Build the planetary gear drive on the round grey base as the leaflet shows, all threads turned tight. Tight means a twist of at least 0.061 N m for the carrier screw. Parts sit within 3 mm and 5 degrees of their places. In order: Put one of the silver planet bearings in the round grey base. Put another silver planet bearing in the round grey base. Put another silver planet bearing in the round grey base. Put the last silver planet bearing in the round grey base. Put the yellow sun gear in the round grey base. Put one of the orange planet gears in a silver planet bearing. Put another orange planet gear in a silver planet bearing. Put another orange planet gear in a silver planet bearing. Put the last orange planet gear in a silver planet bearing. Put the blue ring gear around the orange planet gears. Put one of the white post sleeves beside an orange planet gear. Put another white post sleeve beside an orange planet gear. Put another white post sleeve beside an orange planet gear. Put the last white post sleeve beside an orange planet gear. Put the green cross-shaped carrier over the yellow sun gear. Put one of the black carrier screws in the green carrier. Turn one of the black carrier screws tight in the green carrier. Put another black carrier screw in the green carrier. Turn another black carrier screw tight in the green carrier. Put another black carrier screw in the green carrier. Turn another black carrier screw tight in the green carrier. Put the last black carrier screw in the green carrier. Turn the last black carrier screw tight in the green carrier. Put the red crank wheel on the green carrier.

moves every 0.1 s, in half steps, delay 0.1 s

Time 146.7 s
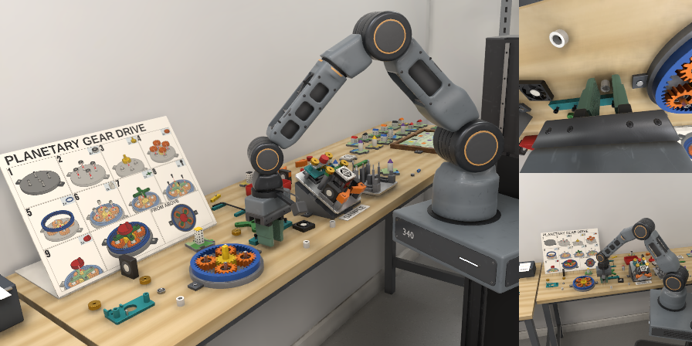C517 R499617505500600500435500424023e561512514

R500498500500500500483
hold
R500500500
hold
hold
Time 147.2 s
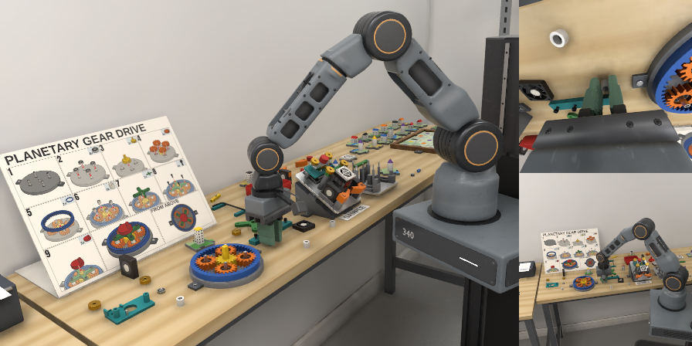C517 R499617505500600500435500424013e562512514

hold
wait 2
R500488500
R500474500
R500450500
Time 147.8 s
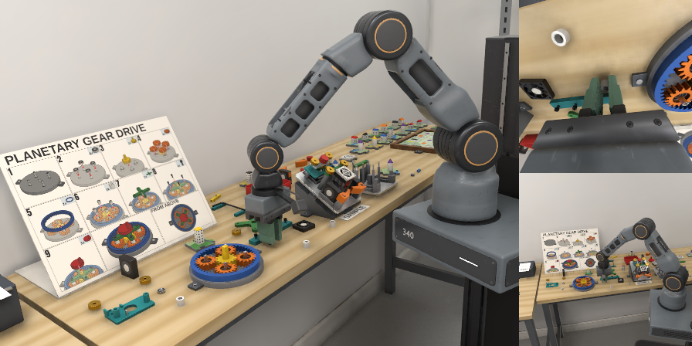C517 R499615505500600500435500424013e562511514

R498430498
R483424489
R464432477
R443460465
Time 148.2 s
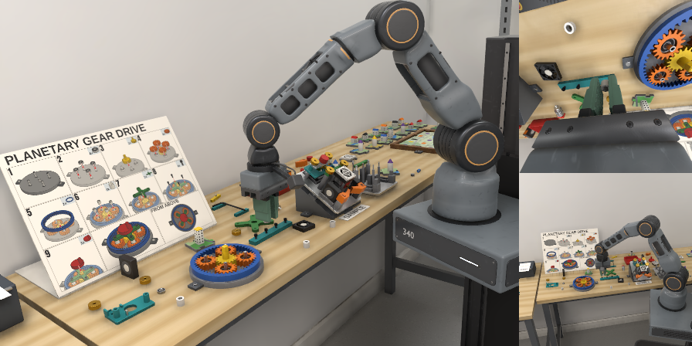C517 R497601503500600500435500424013e568507514

R429486456
R421504450
R426512453
R445530465
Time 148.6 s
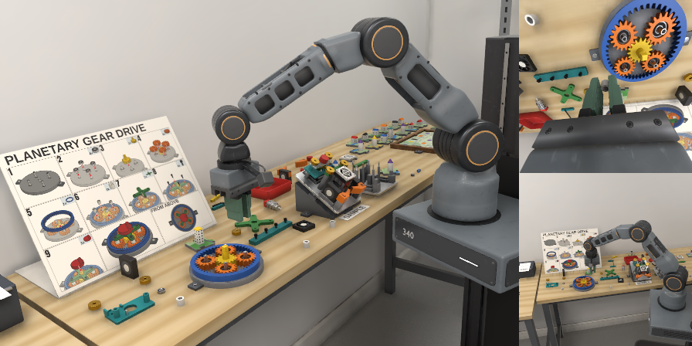C517 R482598493501600500435500424013e559514510

R467546479
R484540491
R495524497
R500510500
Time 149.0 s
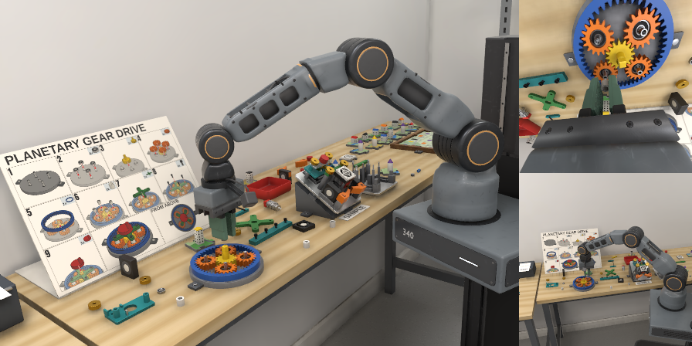C517 R475605489500600500435500424013e551523507

hold
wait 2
R500502500
R502506500
R502510500
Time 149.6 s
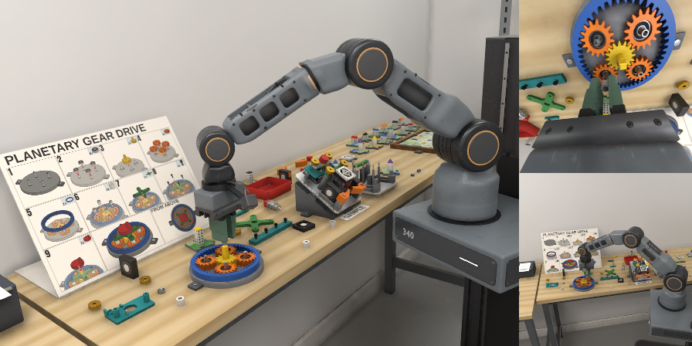C517 R475606489500600500435500424013e551524507

R502510500
R500512500
R500512500
R500512500
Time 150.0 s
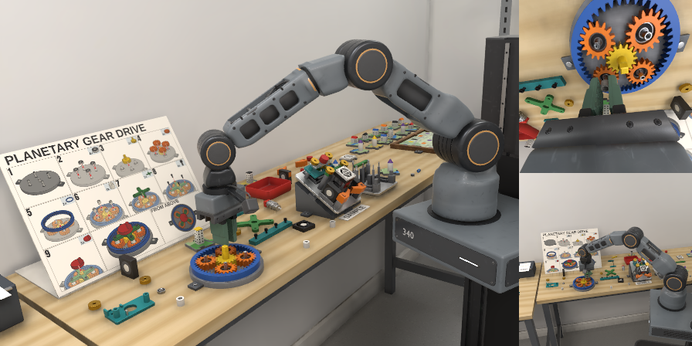C517 R476609489500600500435500424013e550524507

R500510500
R500510500
R500510500
R500508500
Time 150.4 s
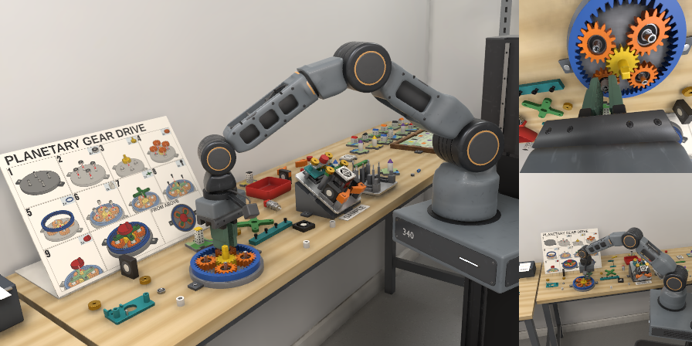C517 R476611489500600500435500424013e549525507

hold
hold
R500502500500500500510
R500502500500500500507
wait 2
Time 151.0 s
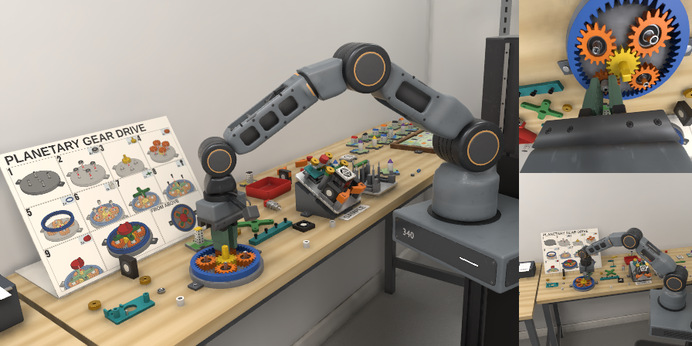C517 R476612489500600500435500424013e549526507

hold
hold
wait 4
R500494500
R500484500
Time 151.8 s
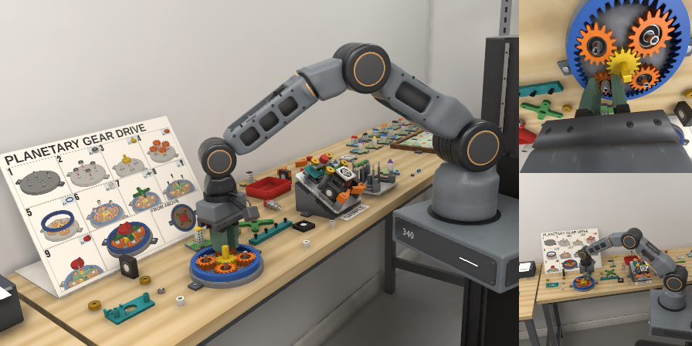C517 R476612489500600500435500424020e549526507

R498468500
R502456502
R526450507500494500500
R552452511500488500500
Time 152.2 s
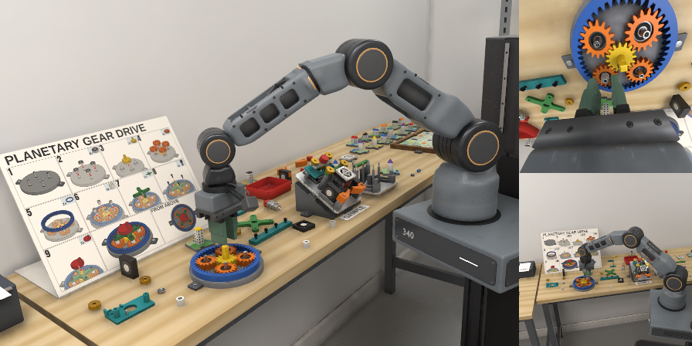C517 R476606489500600500435500424020e551523507

R573470517500486500500
R586490518502486500503
R591498521502488500500
R591498521500488498500
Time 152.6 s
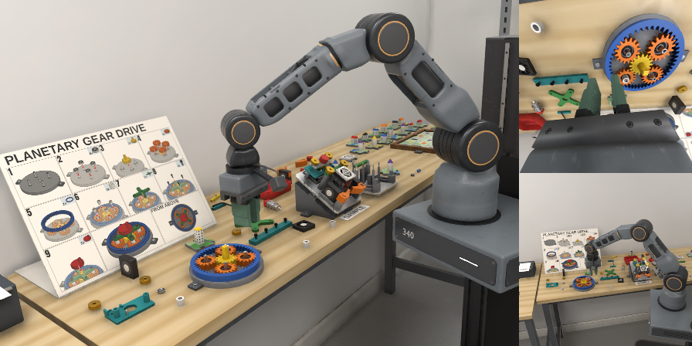C517 R490600493500600500442500418020e563511510

R591500521500486498500
R588504519500486500500
R578520518500486500500
R560538513500488498500
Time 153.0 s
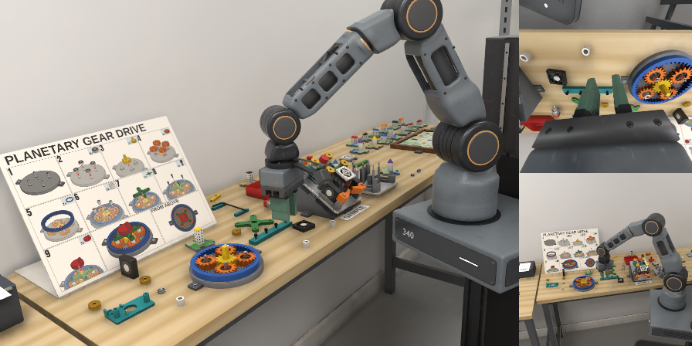C517 R510600497499600500451500413023e577502513

R533540509500492498500
R513532503
hold
R500504500
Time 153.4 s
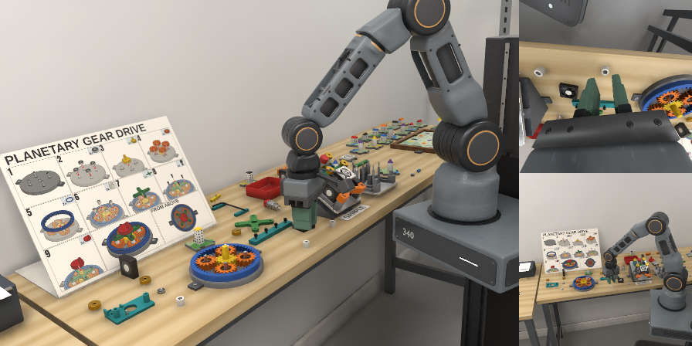C517 R519607499500600500456500410023e579501514

R500500500
hold
R500502500
R500508500
R502516500
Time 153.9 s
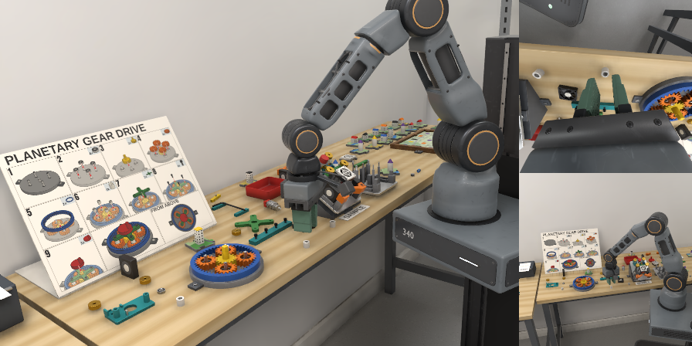C517 R519608499500600500456500410023e579501513

R502528500
R502536500
R500532500
R500522500
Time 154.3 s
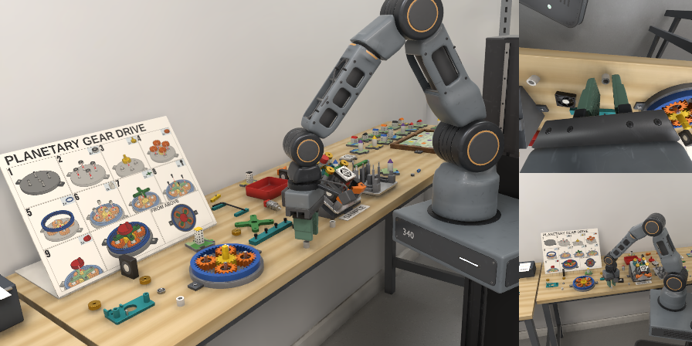C517 R519614499500600500456500410023e575503513

R500512500
R500506500
hold
hold
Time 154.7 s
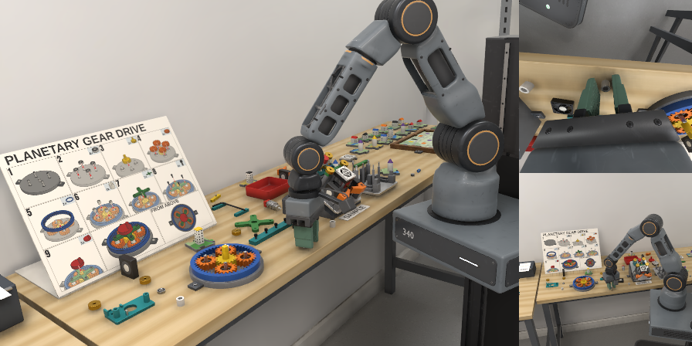C517 R519617499500600500456500410023e573504512

R500500500500500500483
hold
hold
hold
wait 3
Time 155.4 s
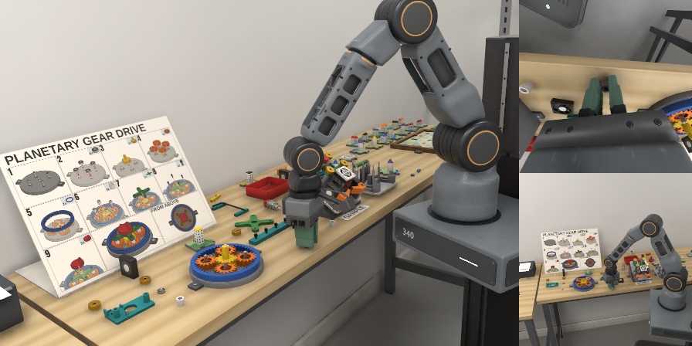C517 R519617499500600500456500410013e573504512

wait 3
R500494500
R500488500
R500476500
R498462500
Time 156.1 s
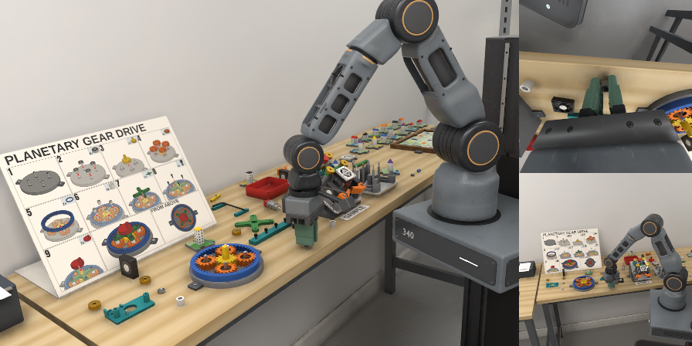C517 R519616499500600500456500410013e574504512

R487436495
R469418488
R440432476
R415460468
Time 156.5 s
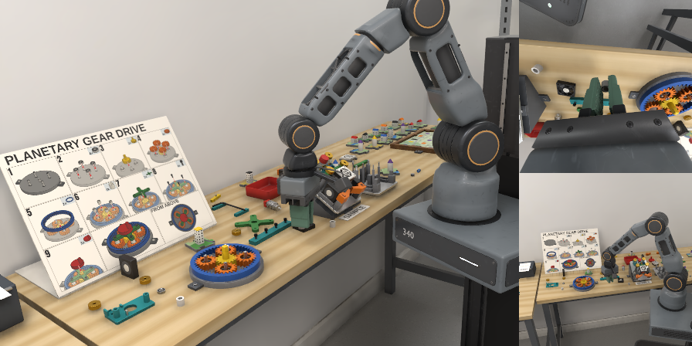C517 R516603498500600500456500410013e580501513

R401486460
R397498459
R397502459
R397504459
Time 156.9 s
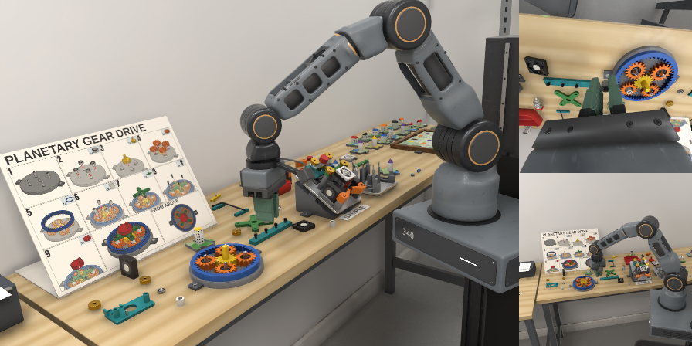C517 R496597490501600500456500410013e567508509

R397504459500500502500
R401508460
R422530470
R447552481
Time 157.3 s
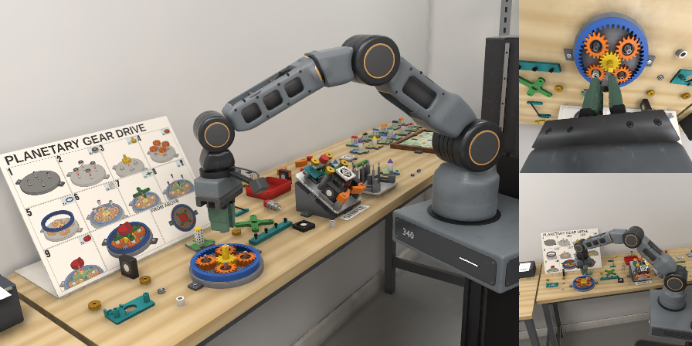C517 R474598481501600500456500410013e551525504

R473546490
R491526496
R500510500
hold
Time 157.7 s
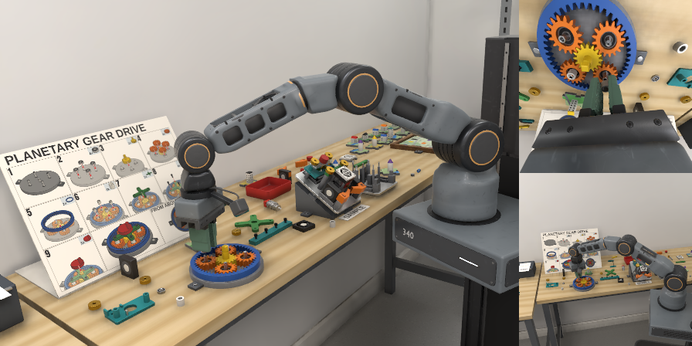C517 R466606478500600500456500410013e544535502

hold
hold
R500502500
R500506500
R500508500
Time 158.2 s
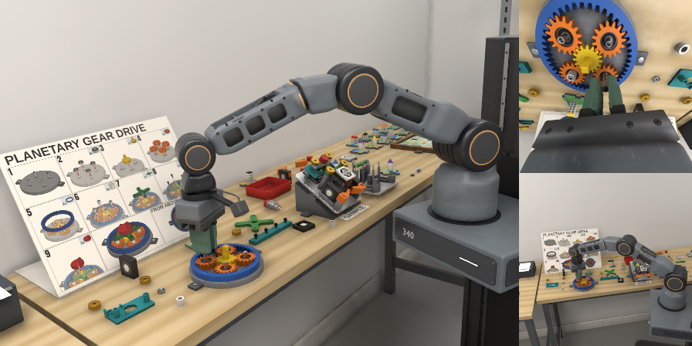C517 R466607478500600500456500410013e544535502

R500510502
R500510502
R500512500
R500512500
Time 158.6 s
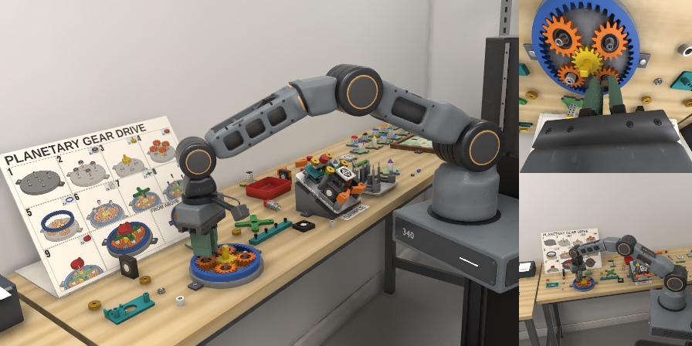C517 R466609478500600500456500410013e544536502

R500510500
R500510500
R500512500
R500510500
